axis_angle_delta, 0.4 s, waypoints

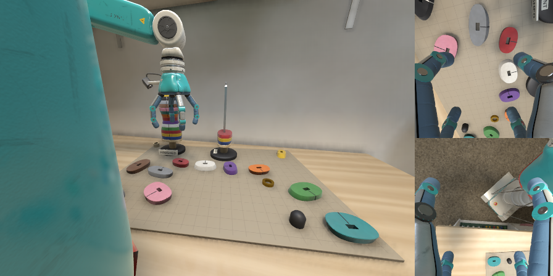R 316 -221 438, -29 -21 -94, -9 98 -19, 126, tips 0 -73 123, 72 0 123, 0 72 123, -72 0 123. L 282 450 179, -1 -1 -100, 15 99 -1, 96, tips 0 54 123, 54 0 123, 0 -55 123, -55 0 123. Base. Head 56 18. Camera 133 77 261, 54 78 -32, 82 -57 0

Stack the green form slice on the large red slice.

right position: -0.5 -0.1 0.1; rotation: 0.33 -0.94 0.05 1.0; ring: 0.0 0.0 0.0
left position: -0.2 -0.1 0.1; rotation: 0.34 -0.49 0.80 0.3; gripper: 9.6; thumb: 0.0 0.0 0.0; index: 0.0 0.0 0.0; middle: 0.0 0.0 0.0; ring: 0.0 0.0 0.0
base: 0.0 0.1 -1.3
head: -0.1 0.1
